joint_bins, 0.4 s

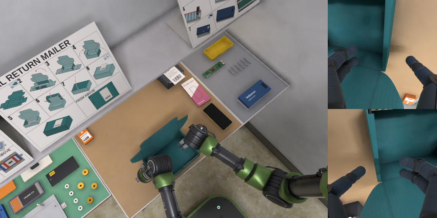R joints -18 0 96 -31 -91 -71, 501 -128 892, 24 21 -95, -5 98 20, 59, tips 0 -39 137, 12 38 138, -12 37 138. L joints -23 2 93 -31 -94 -66, 504 90 893, 24 -21 -95, 5 98 -20, 88, tips 0 53 145, 12 -53 146, -12 -52 146. Torso joints 757. Base. Camera 267 145 2052, 34 -23 -91, -62 -78 -4

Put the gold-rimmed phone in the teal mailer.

128 128 128 128 128 128 120 128 128 128 128 128 129 128 129 129 128 128 128 128 128 128 255 128 136 127 128 119 127 128 119 127 128 128 128 128
